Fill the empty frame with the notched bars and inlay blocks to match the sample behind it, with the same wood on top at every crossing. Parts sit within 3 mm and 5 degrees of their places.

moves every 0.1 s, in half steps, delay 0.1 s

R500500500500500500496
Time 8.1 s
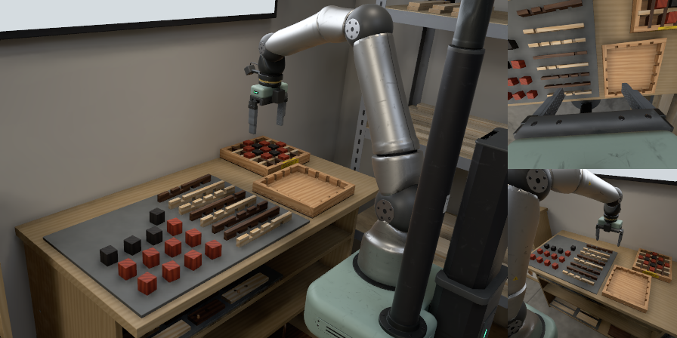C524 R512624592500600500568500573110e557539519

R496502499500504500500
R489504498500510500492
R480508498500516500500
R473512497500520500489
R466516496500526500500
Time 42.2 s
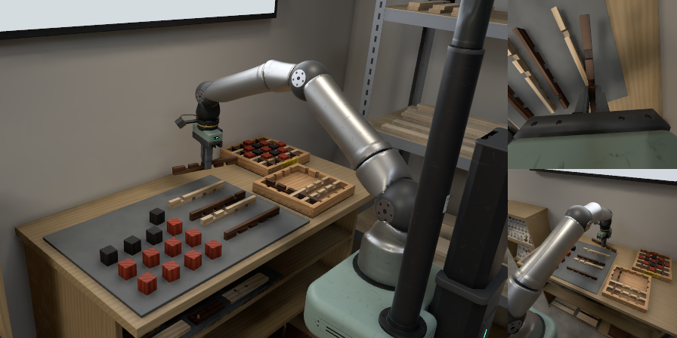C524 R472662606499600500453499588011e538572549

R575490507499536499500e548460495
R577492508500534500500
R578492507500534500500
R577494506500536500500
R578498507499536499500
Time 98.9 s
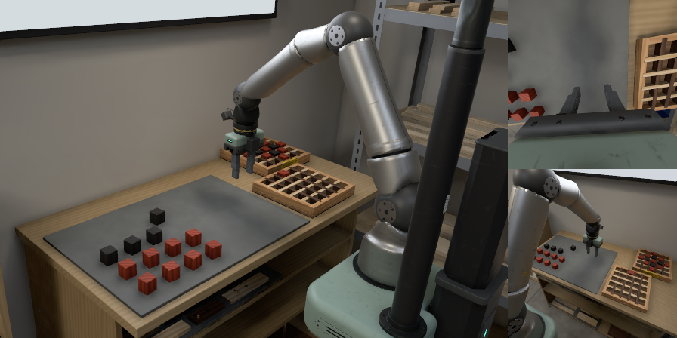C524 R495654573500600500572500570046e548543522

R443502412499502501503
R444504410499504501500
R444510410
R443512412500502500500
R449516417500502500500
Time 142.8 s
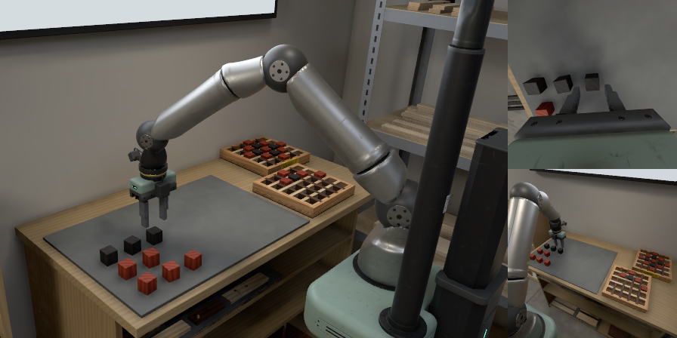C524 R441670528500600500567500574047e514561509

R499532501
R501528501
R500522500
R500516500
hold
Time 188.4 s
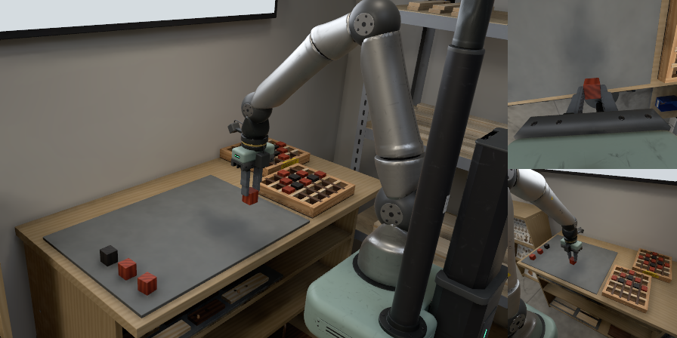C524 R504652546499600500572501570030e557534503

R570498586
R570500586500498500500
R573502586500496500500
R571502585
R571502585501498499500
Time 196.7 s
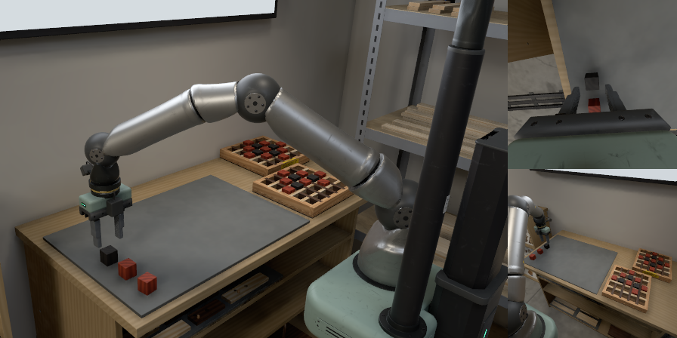C524 R418669503500600500567500574048e501573494

R496528502500502500500
R496532502
R500528500
R500522500
R500516500
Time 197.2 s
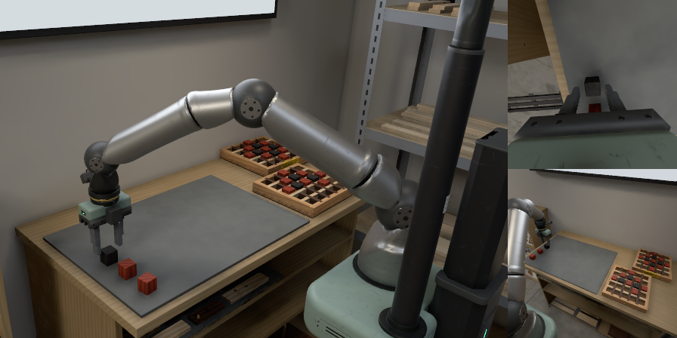C524 R418676503500600500567500574048e498577494

R500508500
hold
hold
R500498500500500500460
R500498500500500500460
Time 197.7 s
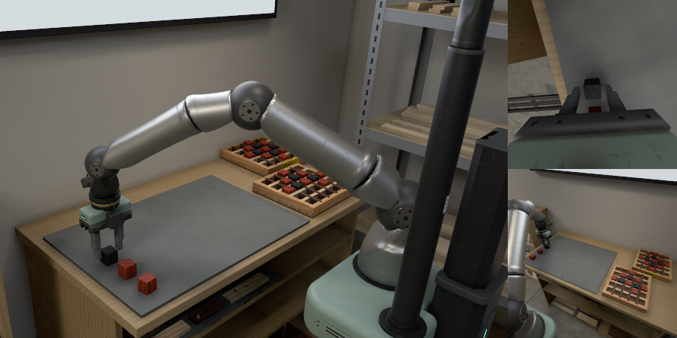C524 R418677503500600500567500574043e498578494

R500500500500500500460
R500500500500500500490
R500500500500500500490
R500500500500500500490
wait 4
R500482500
R501462501
R506442505
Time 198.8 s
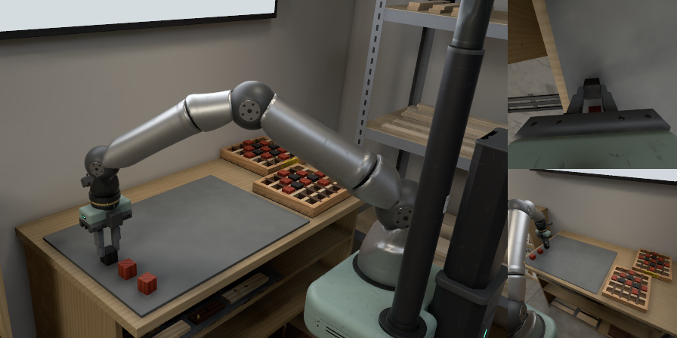C524 R418676503500600500567500574030e499577494

R516432512
R542438531
R567452551
R580464563
R585472565
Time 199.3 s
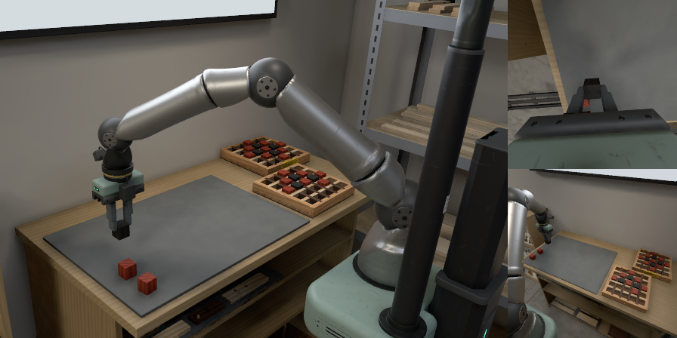C524 R427660510499600500567500574030e508564497

R586480566
R588484567
R588486567
R586488566
R586490566
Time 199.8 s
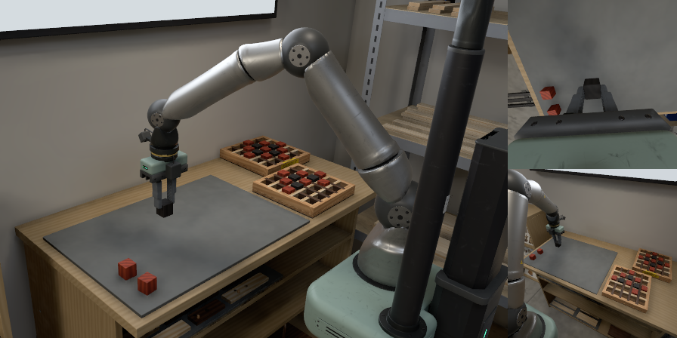C524 R453654530500600500567500574030e528548505

R586492566499498499500
R588492567
R588494567
R586496566
R586496566
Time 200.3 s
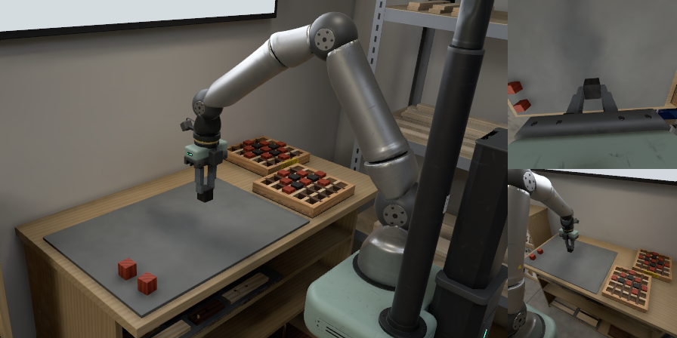C524 R477652548500600500567501574030e541542510

R586496569
R588498567
R588500567
R588500567
R588502567
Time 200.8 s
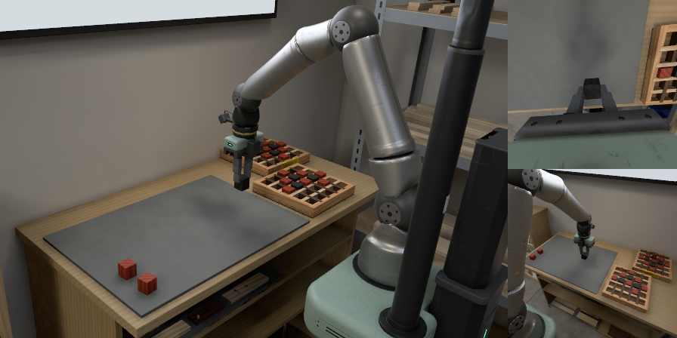C524 R501652567500600499567500574030e551539514

R586504566
R586504566
R588504567
R588506567
R586508566
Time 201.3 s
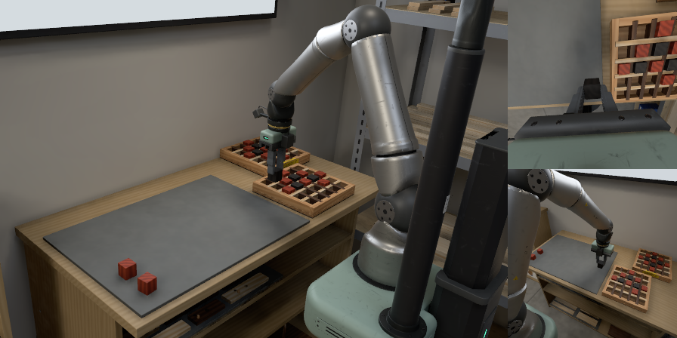C524 R522653583500600499567500574030e557540520

R585510567
R586514566
R582516562
R572520555
R558526546
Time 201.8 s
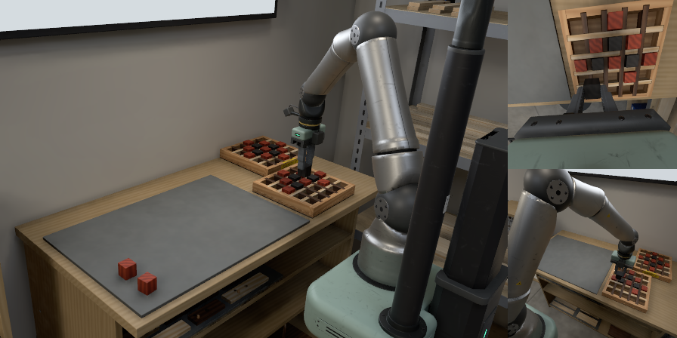C524 R548656603500600499567501574030e565545533

R544532535
R523534519
R507536507
R500528500
R499518499
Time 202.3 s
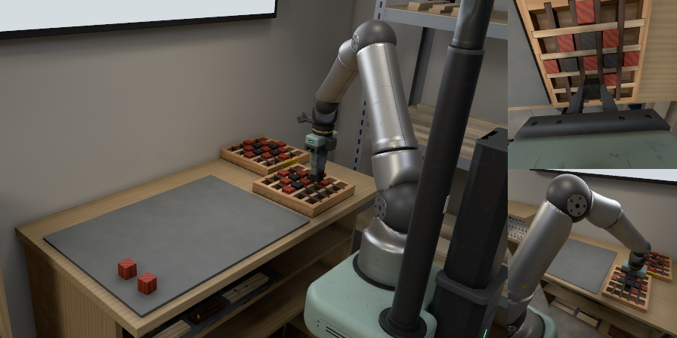C524 R556665609500600499567500574030e566550540

R499508499501498501500
hold
R500498500500500500500
hold
R500500500
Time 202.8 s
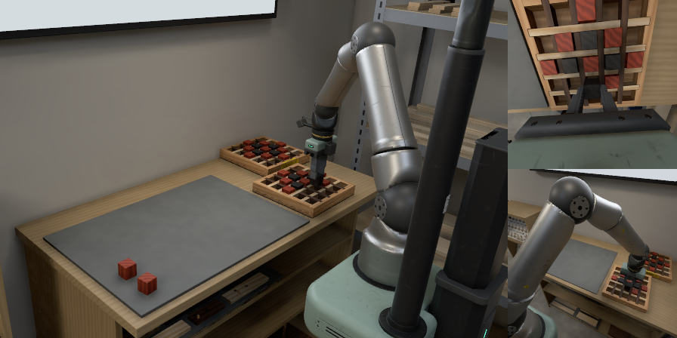C524 R556667609500600500566500575030e566550541

R501506501
R501514501
R500516500
R500514500
R500514500
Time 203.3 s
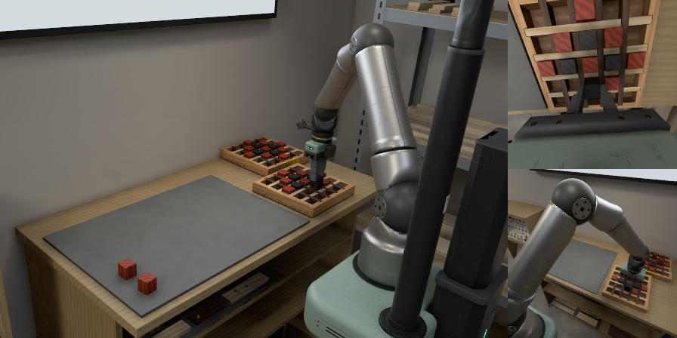C524 R556670609500600500566500575030e566552542

R500514500
R500516500
R500518500
R500518500
R501516499
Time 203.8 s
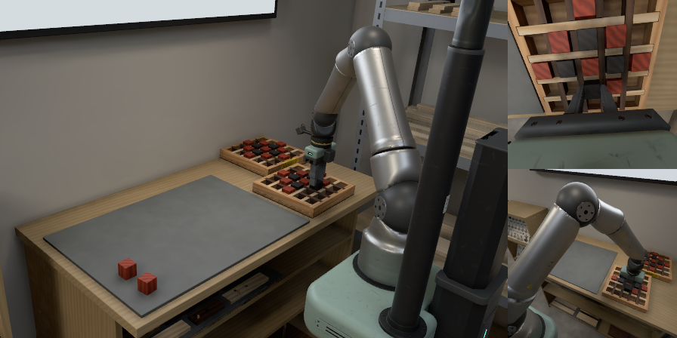C524 R556674609500600500566500575030e565554544

R500512500
R500506500
hold
hold
R500500500500500500510
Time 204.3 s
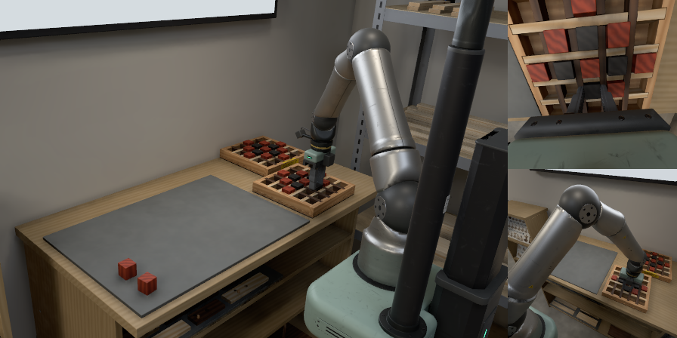C524 R556676609500600500566500575030e565554545

R500500500500500500504
R500492500
R500474500
R493458490
R479452475
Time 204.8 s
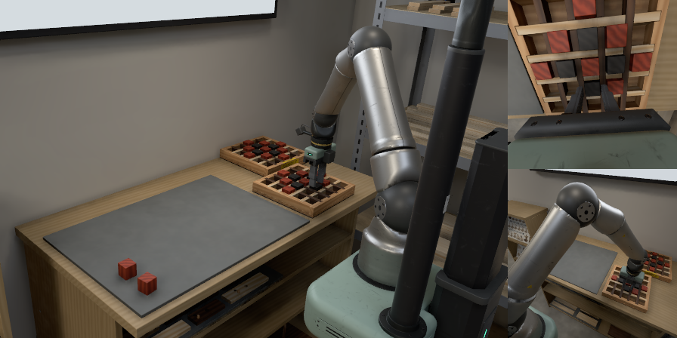C524 R556672609500600500566500575034e566553544

R461452456
R447456437500498500500
R439464425500498500504
R435472420500498500500
R432478421
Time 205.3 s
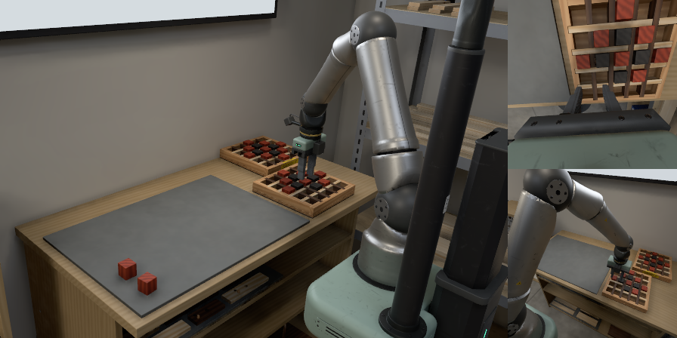C524 R543661594500600501566500576038e563543530

R432482421499498499500
R433486419499498499503
R433488419499498501500
R433488419499498501500
R433490419
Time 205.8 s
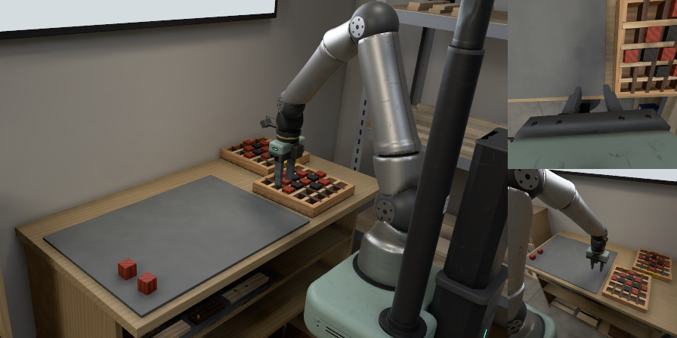C524 R522656569500600500564500577041e559536513

R432492418500498500503
R432494418500496500500
R430494419
R433496419
R433496419497498500503
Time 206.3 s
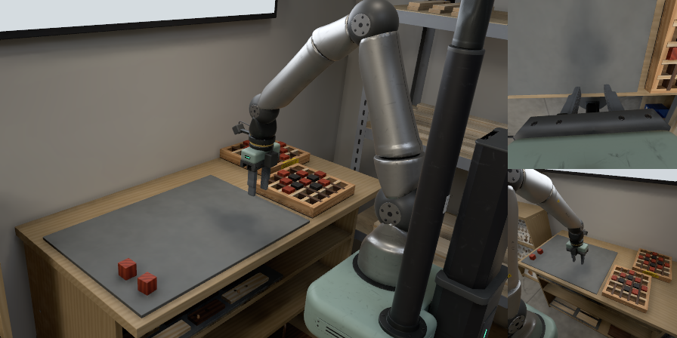C524 R503654547500600501563499578044e555535504

R432498418
R430500419500498500500
R432500418
R432500418500498500500
R433502419499496501500
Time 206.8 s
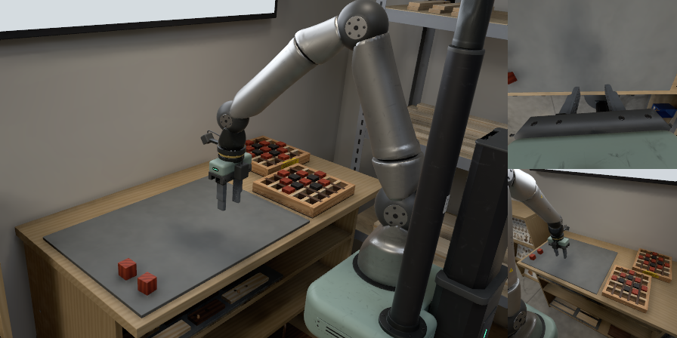C524 R485654524501600500561499579047e548536498

R430504419
R430504419
R432506418500498500500
R433508419
R433510419500498500500
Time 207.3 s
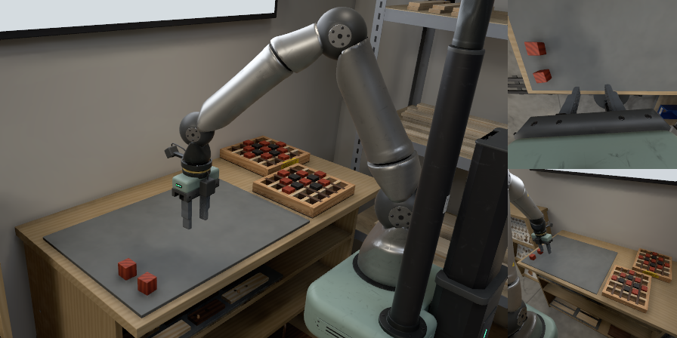C524 R468655504500600500560500580047e539539495

R432512421
R436514425499498501500
R442518430
R451522441500498500500
R461530453
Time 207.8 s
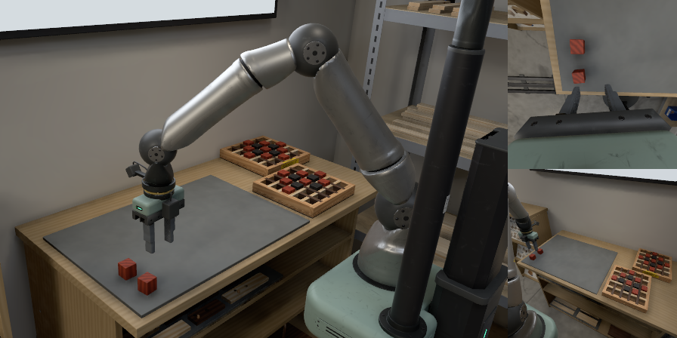C524 R449660482501600500558500581047e522549487

R475534471
R490536488
R499532499
R501522501
R501510501
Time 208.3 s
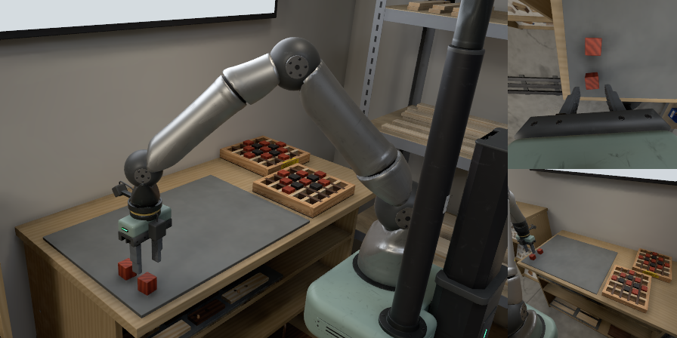C524 R446668478501600500558500581047e516554486

R500504500
hold
hold
hold
R499512501
R497526500
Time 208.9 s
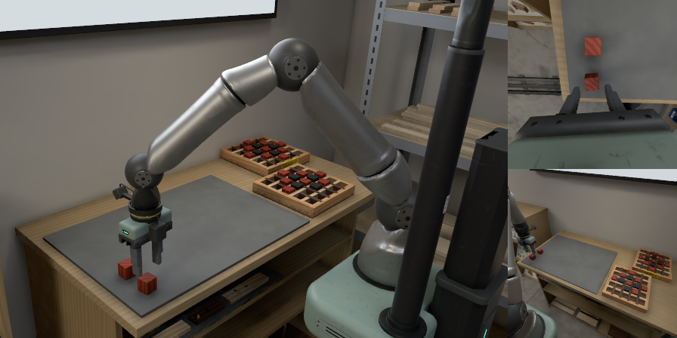C524 R446669478500600500558500581047e516554486

R497532500
R500528500
R500522500
R500514500
R500508500
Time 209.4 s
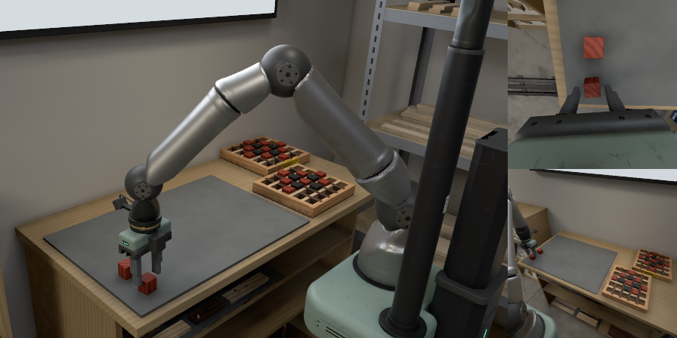C524 R446676478500600500558500581047e512557486

hold
hold
R500498500500498500460
R500500500500498500460
R500500500500500500470
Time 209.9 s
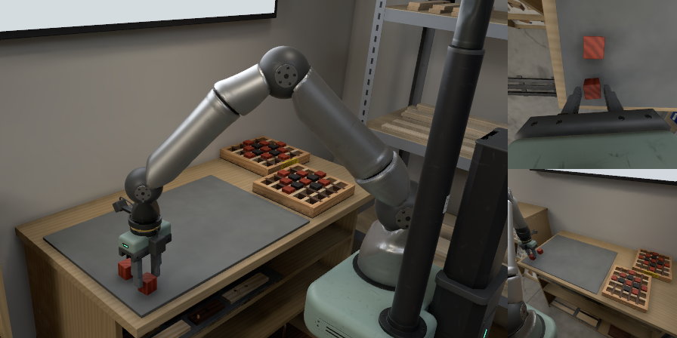C524 R446677478500600500557500582030e512558486

hold
hold
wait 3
R500482500
R500462500
R506442505
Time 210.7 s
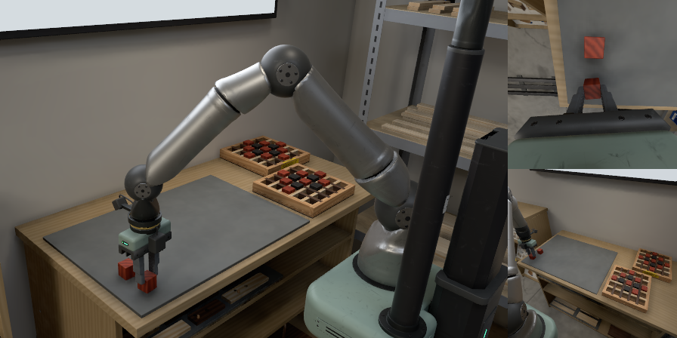C524 R446673478500600500558500582030e514556486

R510432515
R533436538500502500500
R553450563
R565464580500502500500
R568474582500502500500
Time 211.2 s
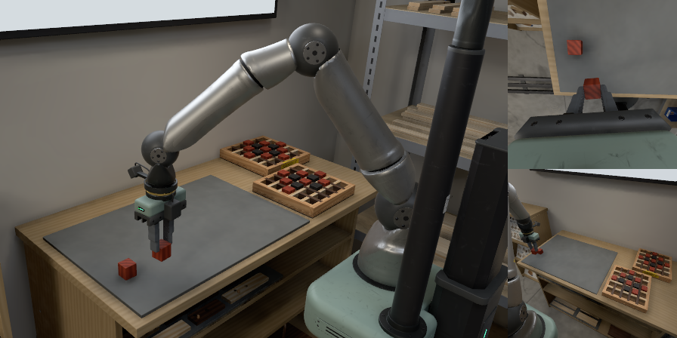C524 R456658491500600500559500581030e528544490

R570480581
R570482584501502499500
R570486584501504499500
R570488584
R570490584499502499500
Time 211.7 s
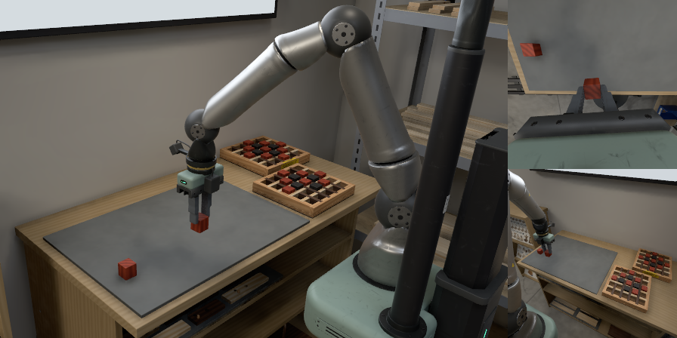C524 R474654511500600500560500580030e541538495

R570492584
R570494584500502500500
R570494584
R570496584501502499500
R570498584501504499500
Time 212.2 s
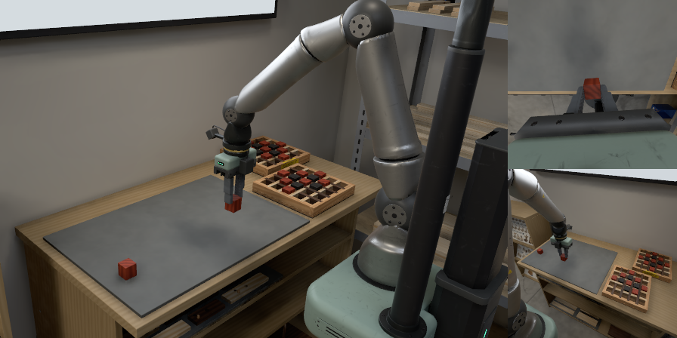C524 R493652534499600500561501579030e552535500

R570500584
R570500584
R570500584500502500500
R570502584
R570504584501502499500
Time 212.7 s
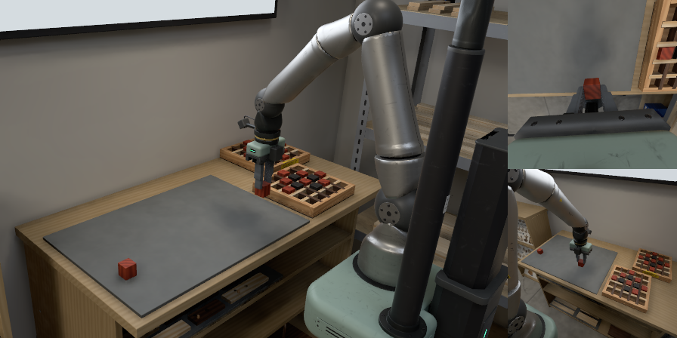C524 R512652557500600500563501577030e558534505

R570504584501502499500
R570506584500502500500
R571508585500504500500
R570510584
R568514582
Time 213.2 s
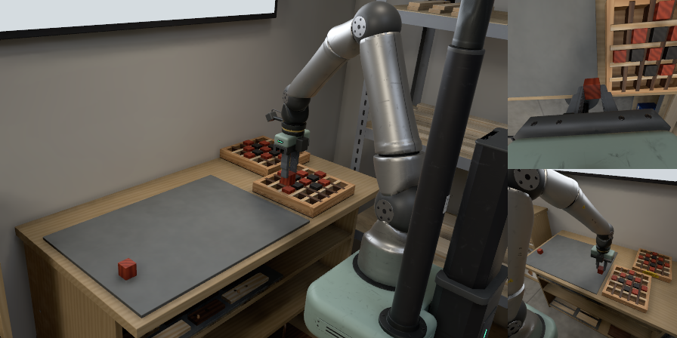C524 R532654581500600499565501576030e561537516

R562516577501502499500
R558520570
R547526555501502501500
R536532541
R519536523
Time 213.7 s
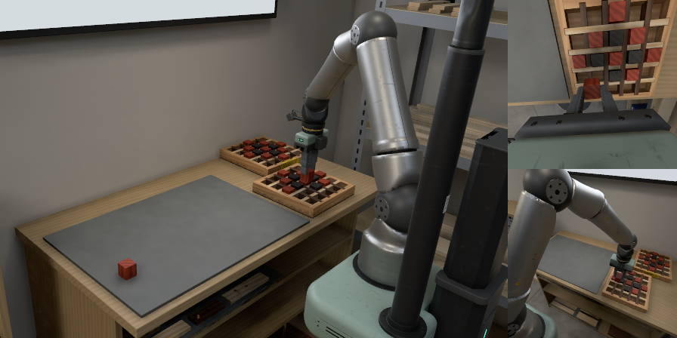C524 R547660599500600500566501575030e563543530

R506536508
R500528500
R499518499
hold
hold
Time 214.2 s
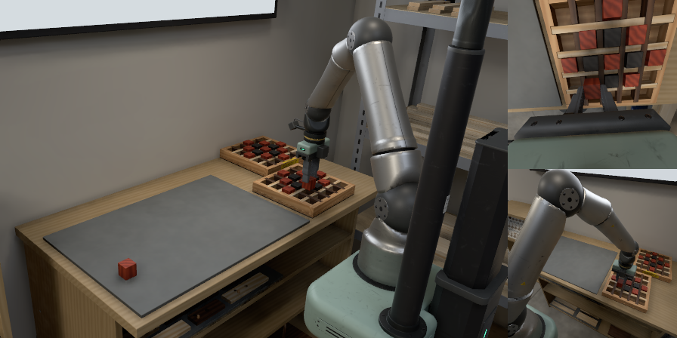C524 R549667601500600500566500575030e563547535

hold
R500508500
R500514500
R500516500
R500514500
R500514500
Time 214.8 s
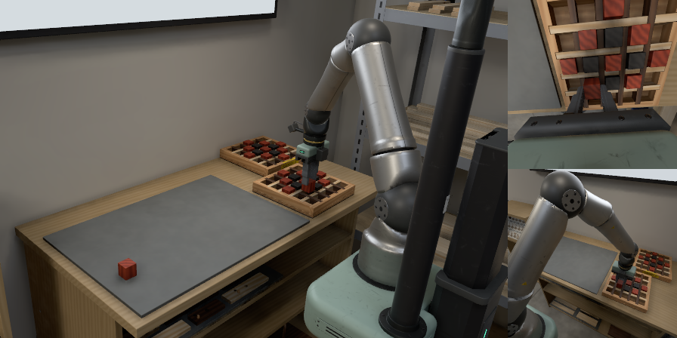C524 R549670601500600500566500575030e562549537

R500514500
R500516500
R501518499
R501518499
R500516500
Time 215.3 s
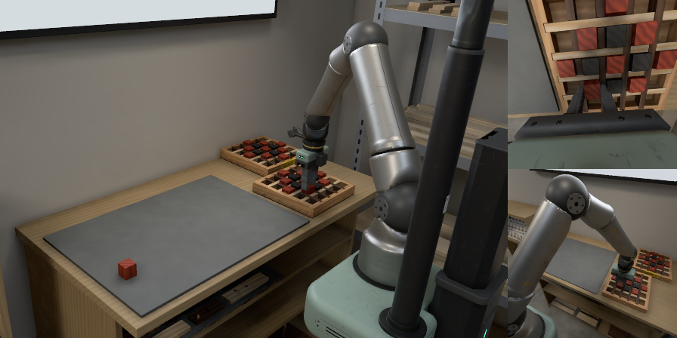C524 R549674601500600500566500575030e562551539

R500510500
R500506500
hold
hold
hold
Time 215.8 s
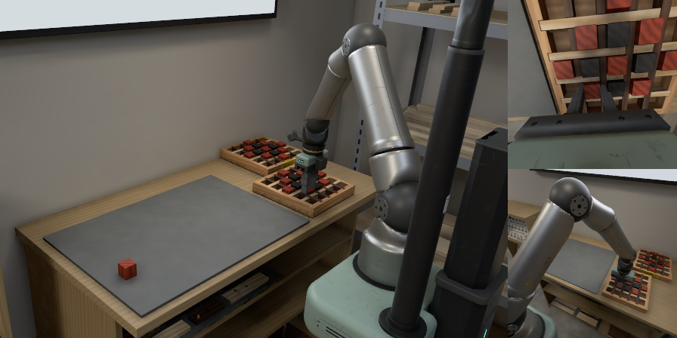C524 R549676601500600500566500575030e561551540

R500500500500500500510
R500500500500500500504
R500492500
R500474500
R491458492
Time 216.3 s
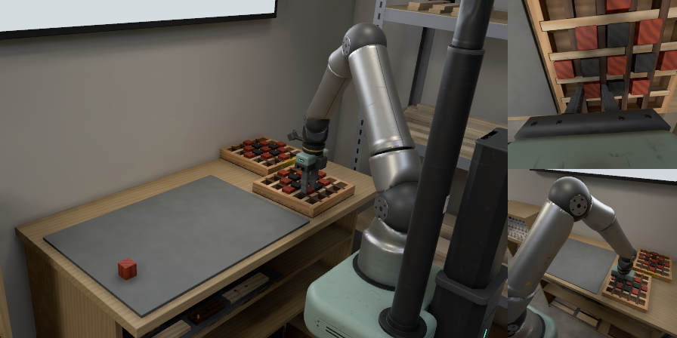C524 R549674601500600500566500575034e562550539

R477450478
R457450461500500500503
R440456444
R429464432
R426472429499502499500
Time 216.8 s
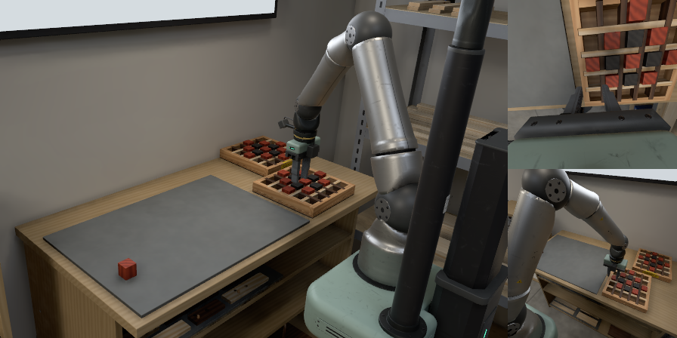C524 R536661589500600501566500575037e559542525

R425478428499502499503
R424482427
R422484428
R422488428
R424490427500500500503
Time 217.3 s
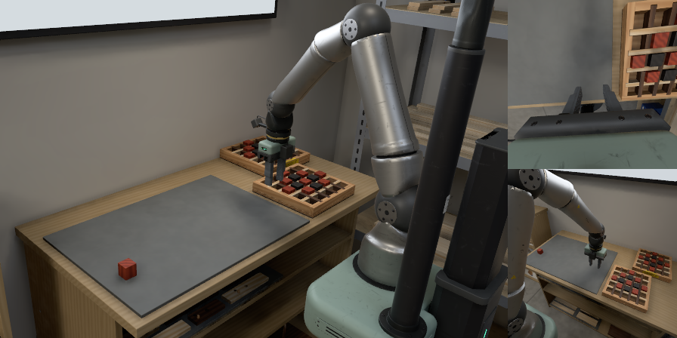C524 R517657571500600500567500574040e555538516

R422490425
R422492425
R424494427
R424494427499500501504
R421496427
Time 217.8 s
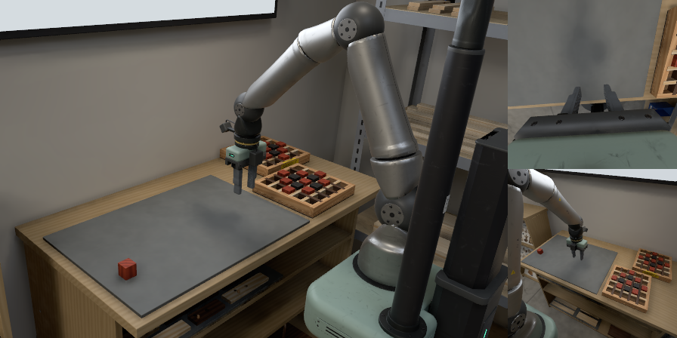C524 R496654550500600500567499574047e550537507

R421498427
R424500427
R424500427
R422500428
R422502428
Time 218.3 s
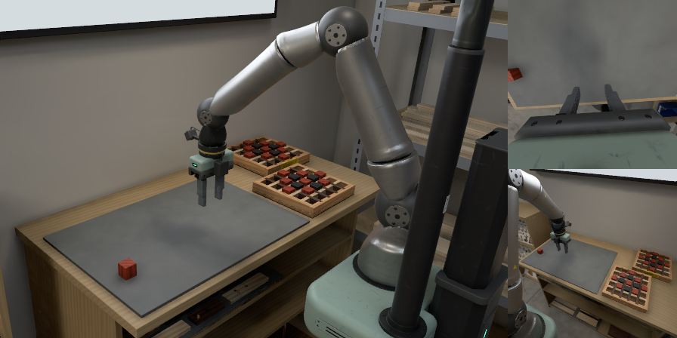C524 R474654530500600500567500574047e541540502

R422504425
R422506425
R424508427
R422510428
R424512427
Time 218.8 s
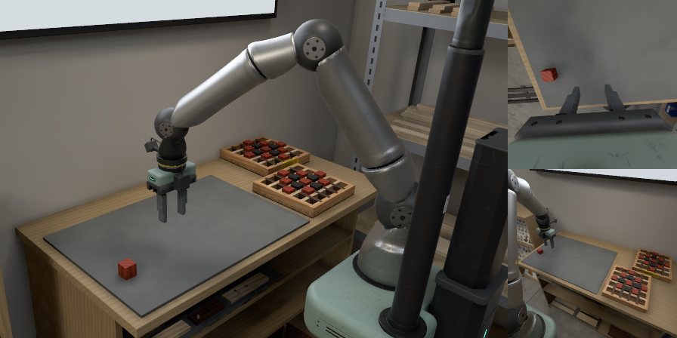C524 R451656508500600500567500574047e525547495

R428516431
R432518438
R443524447
R457530458
R472534474
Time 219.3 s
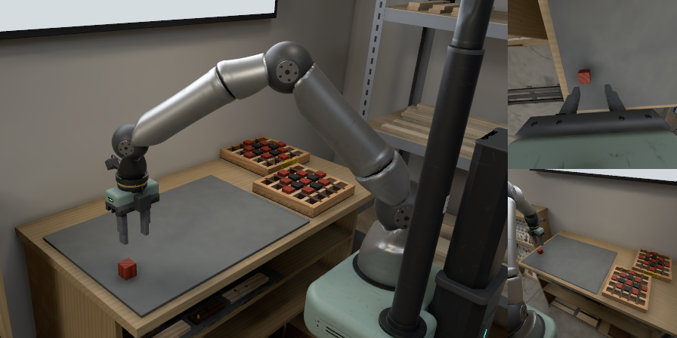C524 R435661493500600500567500574047e514556490

R487536491
R499532499
R500522500
R500510500
hold
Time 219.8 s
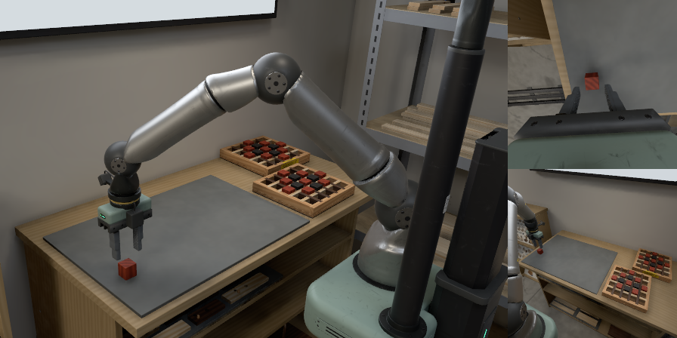C524 R432669490500600500567500574047e509562488

hold
hold
R499514501
R497528503
R499534501
R500530500
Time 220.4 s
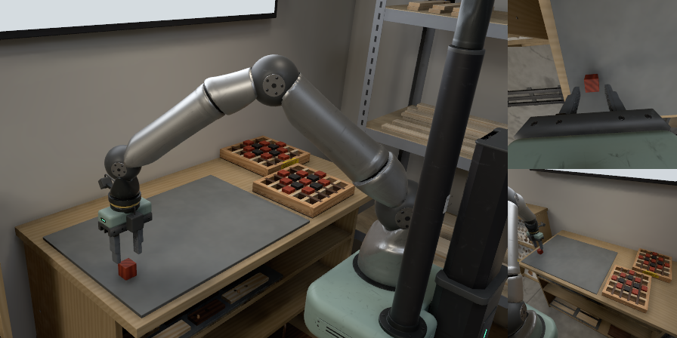C524 R432673491500600500567500574047e507564489

R500522500
R500514500
R500506500
hold
R500500500500502500460
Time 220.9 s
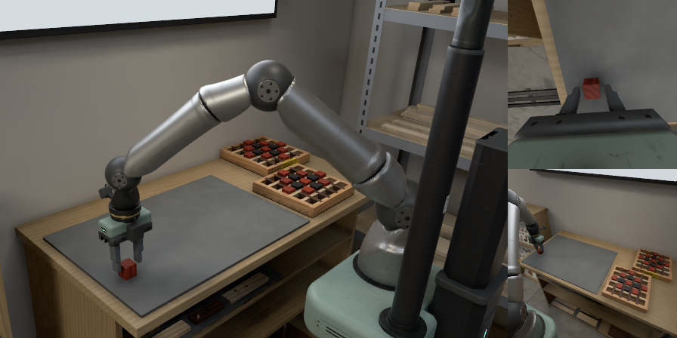C524 R432677491500600500567500574047e506566489

R500500500500502500460
R500500500500500500468
hold
hold
hold
R500482500
